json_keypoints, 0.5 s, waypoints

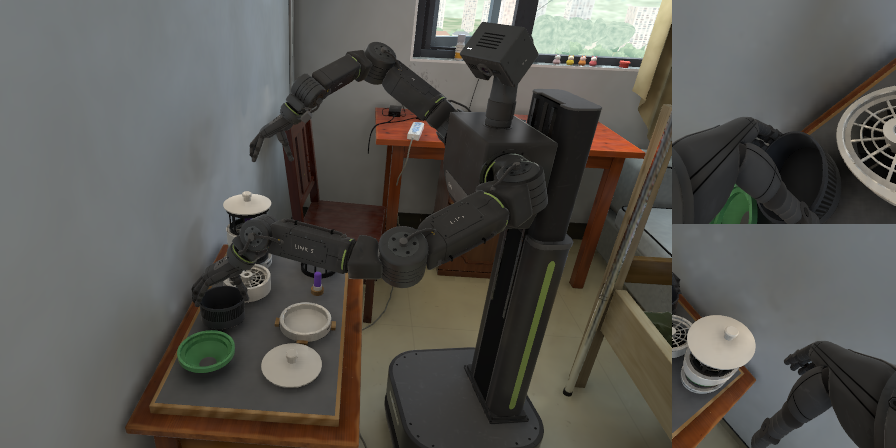R 601 -149 283, 0 0 -100, 100 0 0, 81, tips 13 -10 103, 18 89 104, 3 90 105, -11 90 102, -24 88 86. L 716 199 80, 0 0 -100, -100 8 0, 81, tips 14 15 101, 18 -92 103, 3 -90 105, -11 -87 102, -24 -83 89. Base. Camera 572 1109 742, -11 -88 -46, -99 10 3
{"right": {"points": [602.0, -149.1, 403.2, 551.2, -149.2, 283.4, 651.8, -149.2, 282.9], "thumb": [12.5, -10.4, 103.3], "index": [17.7, 89.0, 104.3], "middle": [3.3, 89.6, 105.3], "ring": [-10.5, 89.9, 102.2], "little": [-23.7, 87.8, 85.8]}, "left": {"points": [715.5, 199.2, 199.8, 665.5, 203.6, 79.8, 765.7, 195.1, 79.8], "thumb": [13.7, 14.7, 101.4], "index": [18.1, -91.5, 103.3], "middle": [2.7, -89.9, 105.4], "ring": [-11.2, -86.7, 101.8], "little": [-23.8, -82.6, 88.5]}, "base": [0.0, 0.0, 0.000]}

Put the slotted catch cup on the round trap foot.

{"right": {"points": [601.2, -149.1, 403.6, 550.6, -148.9, 283.8, 651.2, -149.0, 283.5]}, "left": {"points": [643.0, 249.3, 228.6, 593.7, 253.5, 108.8, 691.7, 245.3, 108.5], "thumb": [11.6, -6.8, 105.3], "index": [17.0, -73.5, 108.1], "middle": [3.2, -80.5, 106.5], "ring": [-10.6, -82.1, 102.0], "little": [-23.8, -82.5, 88.6]}, "base": [0.0, -0.4, 0.000]}
